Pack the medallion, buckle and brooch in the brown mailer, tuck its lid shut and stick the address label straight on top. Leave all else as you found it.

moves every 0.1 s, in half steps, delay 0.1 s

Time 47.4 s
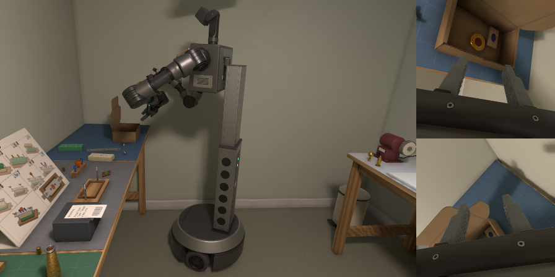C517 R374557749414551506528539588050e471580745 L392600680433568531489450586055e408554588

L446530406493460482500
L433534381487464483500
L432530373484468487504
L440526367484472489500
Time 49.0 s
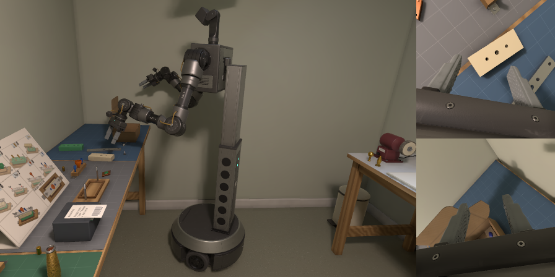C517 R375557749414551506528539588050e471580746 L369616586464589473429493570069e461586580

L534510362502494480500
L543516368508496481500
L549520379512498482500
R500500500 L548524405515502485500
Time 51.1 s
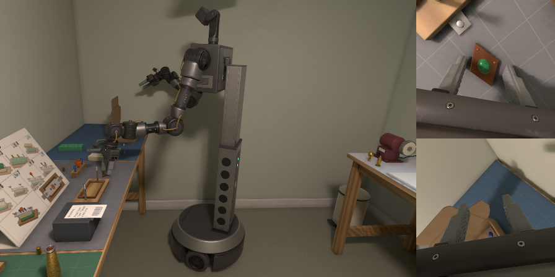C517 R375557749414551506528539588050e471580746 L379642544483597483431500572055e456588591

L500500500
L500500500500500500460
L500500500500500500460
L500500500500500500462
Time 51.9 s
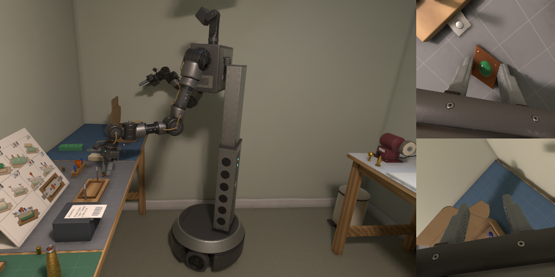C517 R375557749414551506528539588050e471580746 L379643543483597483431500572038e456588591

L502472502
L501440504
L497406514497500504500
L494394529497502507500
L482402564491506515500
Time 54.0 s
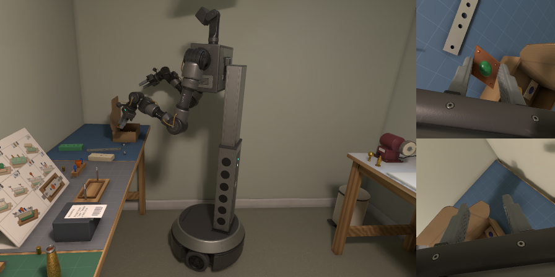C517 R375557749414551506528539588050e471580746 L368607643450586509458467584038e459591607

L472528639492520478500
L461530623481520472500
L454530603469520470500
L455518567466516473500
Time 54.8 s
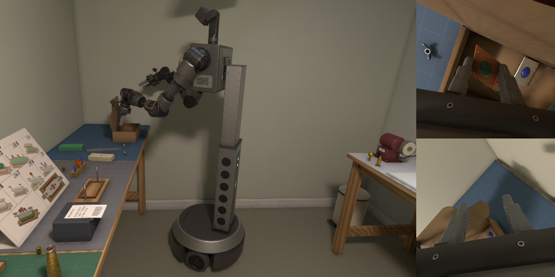C517 R374557749414551506528539588050e471580746 L356615679476597493471500596038e428575633

hold
hold
R500500502 L498534500
L496566499
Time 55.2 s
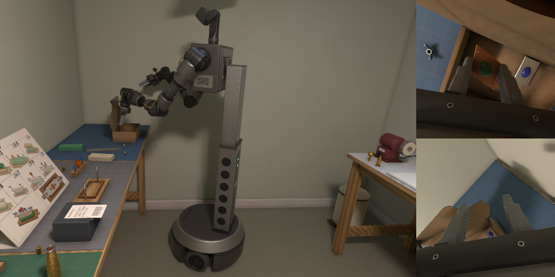C517 R375557749414551506528539588050e471580746 L356615679477597493472500596038e428574634

R500500498 L498596498
L498598500
L502586498
L502564500
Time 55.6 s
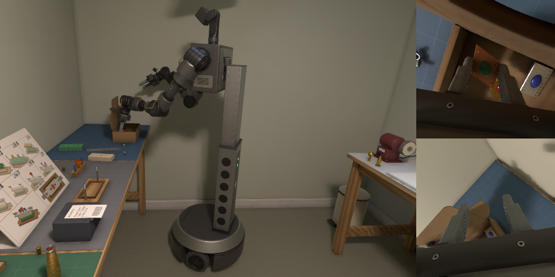C517 R375557749414551506528539588050e472580746 L355630678477597493471501596038e429575634

L502548500
L502538500500500500510
L502524500500500500509
hold
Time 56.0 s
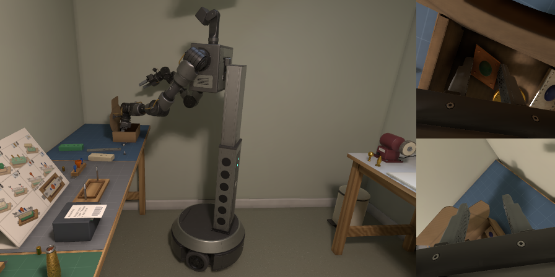C517 R375557749414551506528539588050e472580746 L355641678477597493471500596040e429574636

L500502500
R500500502 L500502500
hold
hold
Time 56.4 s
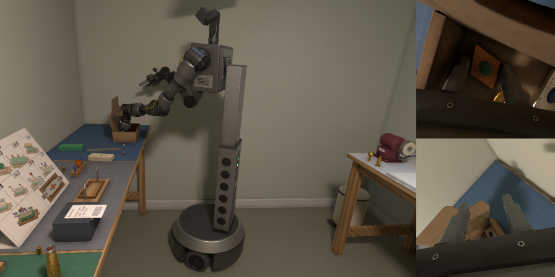C517 R375557749414550506528539588050e472580746 L355642679477597493471500596047e429574636

hold
R489514494492502499495 L500472500
R476532487484504497486 L500440500
R463554483472506495500 L498398502
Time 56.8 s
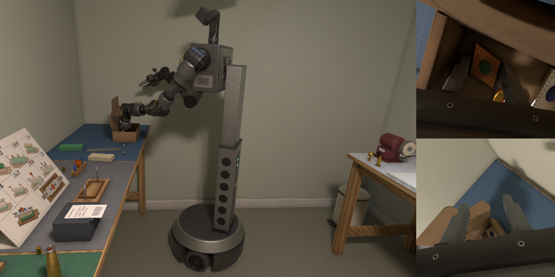C517 R374558748414551505529541586050e472580747 L355639679477597493472500596047e429574636

R457568480466506496479 L501384494
R453580481460508495500 L501398462497502506500
R454588485460510495490e509506498 L503434419494504511497
R455590490459512492500e499504484 L505478379488510518500
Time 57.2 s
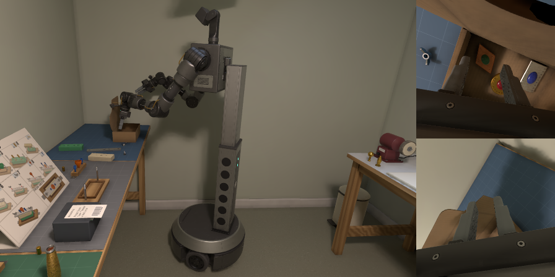C517 R365571745416555497535557574018e475580756 L355620675474596492472500596047e429576632

R455588491457512490492 L508500361487516524497
R453582499457512490500 L512512360485528528500
R449578503459512488495 L519506369482538529500
R442570503459512488500 L523500390483548527500
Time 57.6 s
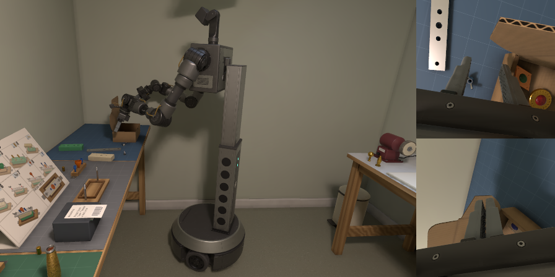C517 R356588744419558488544572553000e473580752 L357619650458590489485505599043e436582609

R437558500460512486500 L524498417483556523496
R431546497462512487500 L522502447487560516500e570512430
R432532491466512487500 L518506469488562510500e568518472
R441518491474508489500 L515508487493562505500e562526526
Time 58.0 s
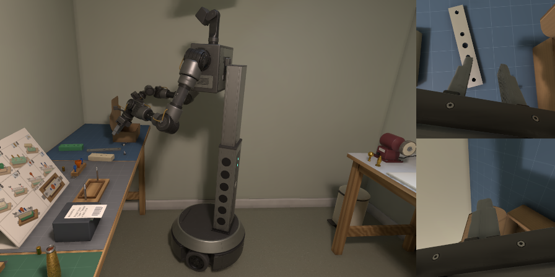C517 R344598744423560479554579530000e463573748 L361619636444583499519514597039e450585588

R457508492481506492500 L513510496494564499497
R476502496 L512508502497562493500
R493502497496502497500 L511510506500562492500
L508508512504562489500e431484542
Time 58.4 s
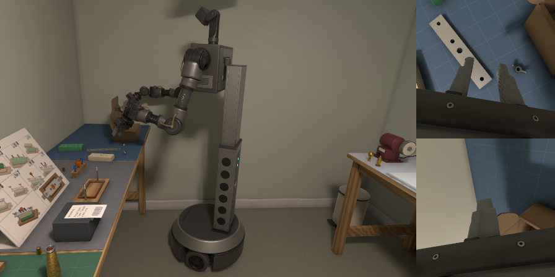C517 R337600743425561475558579520000e453565748 L363621635448583519557517581036e458590597

L506504513508562487500e406460460
L501498516515562485500e396440403
L495492513521560486500e399428387
R502498500 L480474521529556489500e400420414
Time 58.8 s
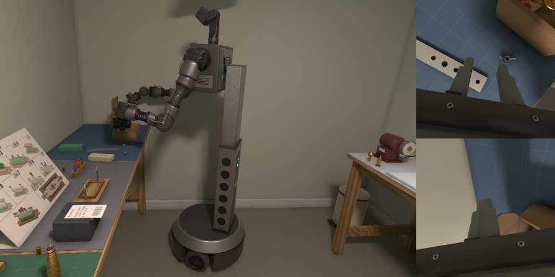C517 R337600743425562475559579520000e453565748 L364621638467584543585507552036e444585594

L462450527536552495500e397414442
R501500504 L443422532542546502500e396406460
L432404528545538509500e400402471
L434408518541526512500e419412477
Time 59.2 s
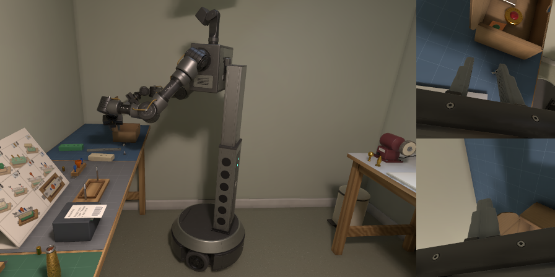C517 R337600743425562475559579520000e453565748 L357611643487571569598497522036e426570582

L447426510530516512500e442430483
R500498498 L469456502519508508500e467458490
Le485480495
R502500502 L498496502
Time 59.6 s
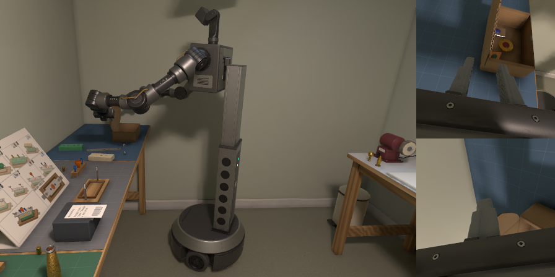C517 R337600743425562475559579520000e453565748 L348599645491556582599500511036e414556579

R502500502
hold
R495502495 L499506508500500500496
R484510487500498500500 L499518524500498500500e501506506
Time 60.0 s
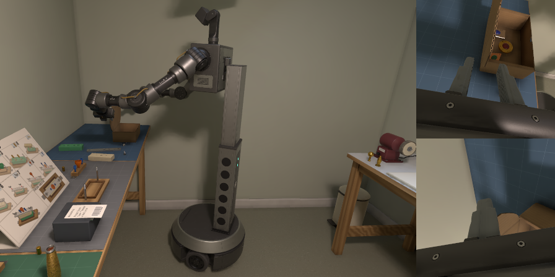C517 R337600743425562475559579520000e453564748 L348599646491556582599500511033e413555579

R475516481 L498528540500498500497e500508512
R473520479 L497532546e497506516
R476520477 L495530546e492502523
R479518480 L496530542
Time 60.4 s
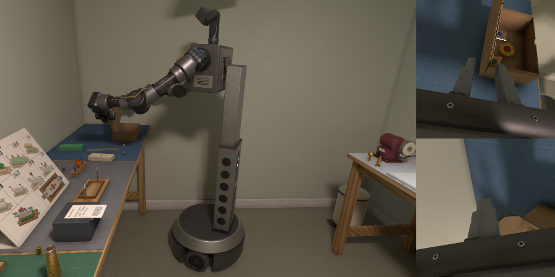C517 R333603739426562474558579520000e449561747 L347604653490556582599500512030e413556581

R485514483 L498524534
hold
L499502506500498500497
hold
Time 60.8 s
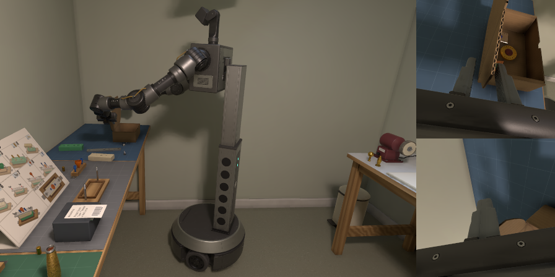C517 R330606737426562475558579520000e446556746 L347607658490556582599500512030e411557585

R502498502 L500500500500500500500
L500500502500500500473
L500500502
hold
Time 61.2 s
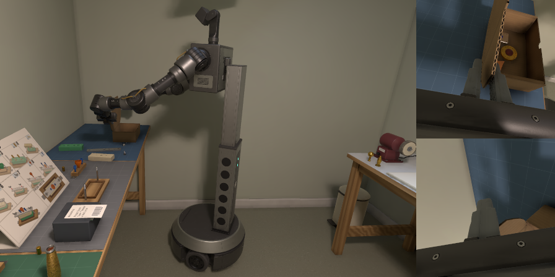C517 R330605737426562475558579520000e446556746 L347607658490556582599500512006e411557585

hold
hold
R500500500
R500500498 L500498498
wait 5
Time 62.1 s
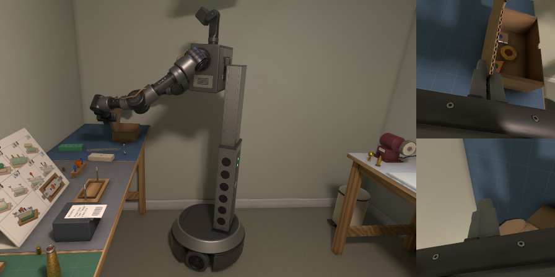C517 R330606737426562475558579520000e446556746 L347607658490556582599499513002e412557585

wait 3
R512500492
R521500488 L500498500
R525500488 L504498503500492502500
R519498497 L506498503500480502500
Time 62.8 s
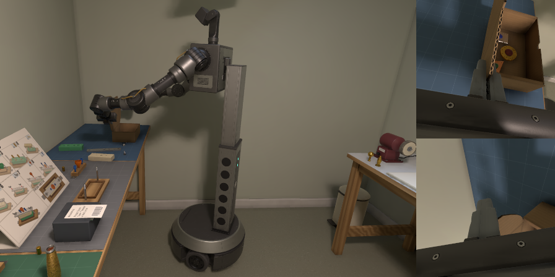C517 R332606735426562475559579520000e448560745 L347607658490556582599499513002e412557585

R520500500 L512500502500468500500
R522500500 L514500503500462500500
R525500499 L513500505500458500500
R523500496 L513500507500456500500
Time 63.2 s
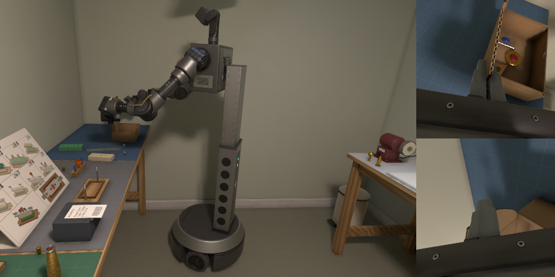C517 R336606735426562475559579520000e452564744 L349607659473556578595500533002e422566581

R522500492 L513500507500456500500
R523500488 L513500508500456500500
R523500486 L510502510500456500500
R521500484 L510502514502456500500
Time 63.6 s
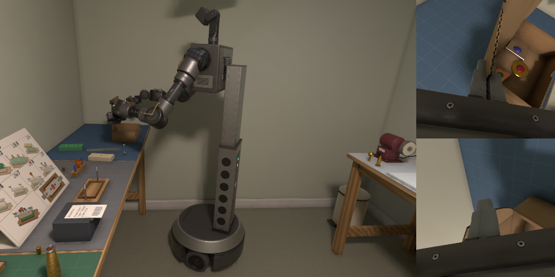C517 R340606734425562475559579520000e457569743 L351607659451556567581500559002e436576580

R520500481 L511502516502458500500
R520500479 L511500518500460500500
R519500475 L510500520500460500500
R517500473 L508500522502460500500
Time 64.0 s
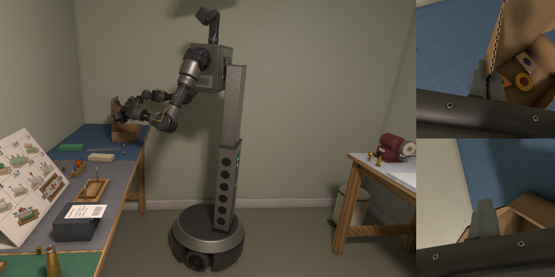C517 R344606732425562476559578520000e461573741 L352607660434557549560500580002e448584586

R515500474 L508502522502460502500
R515500476 L506500522502458502500
R512500478 L506500522502458502500
R513500476e511508494 L504500521500458502500
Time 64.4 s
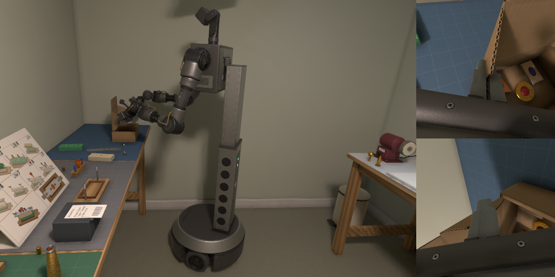C517 R347605728426562475559578520000e464575738 L354607663423556530536500593002e456589597

R510502478 L505500519500458502500
R510502479 L505502519501458504500
R510504481 L507504518500458508500
R514504482 L507504518500458510500
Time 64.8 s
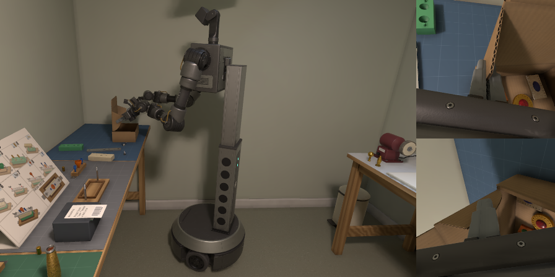C517 R349606725426562475559578520000e466577737 L354607665417555507508500600002e455590613

R517508487 L509504518499464514500
R518510491 L511506518499472516500
R517514495 L513508515498484522500e513500529
R519518497 L514510511497494528500
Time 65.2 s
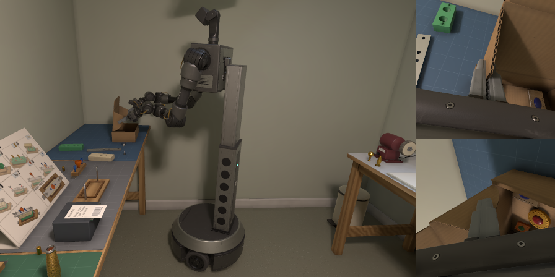C517 R353608722426562475559579520000e470579735 L357609668411544486484500599002e456589631

R520522500 L515514505496500534500
R522526500 L517516505495502536500
R522530502 L519518506495502538500
R520530502 L519520506495502538500
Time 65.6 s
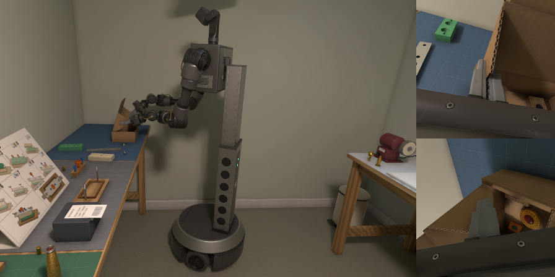C517 R356612722426562475558579520000e473581735 L359611668405525484483499599002e459590629

R516530501 L517520505495502536500
R512522502 L513518505496502530500
R505498519 L507512503497502518500
R497466536500498500510 L504506503
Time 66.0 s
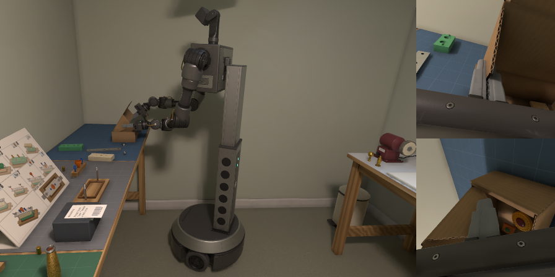C517 R359617723426562475558579520000e476583735 L362614669401503484484498599002e462590632

R491430535500500500508
R489406516500500500511
R489390496
R489388492500500500510e462476485
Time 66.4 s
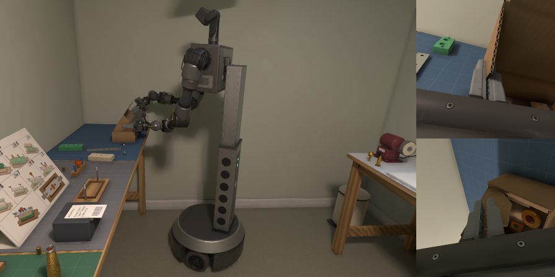C517 R358603728426562474558579520007e474582736 L362615669401502484484498599002e462590633

R488386488e455470479
R491392484498502498510e454466485
R493402460499506496500e457468492
R499422439500510492509e466476498
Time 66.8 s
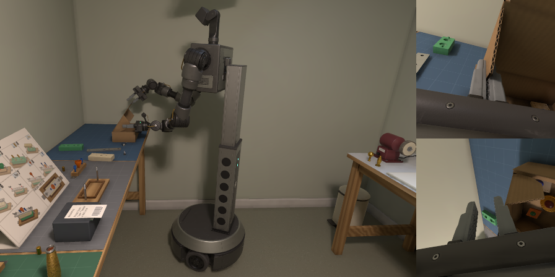C517 R356580724426562475559578519026e464575733 L362615669401502485485499599002e462589633

R504454413498516489500e480486496
R510482406496518487505e491492496
R512500415496516487500
R512506435498512491506
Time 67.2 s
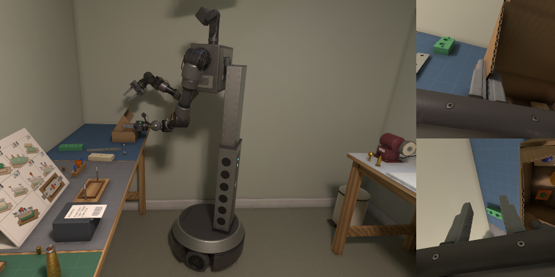C517 R357574709428567481566574512040e462573732 L362615669401502485485499599002e462590633

R519516453499508494500
R527524462500502498504
R533528478
R532530492
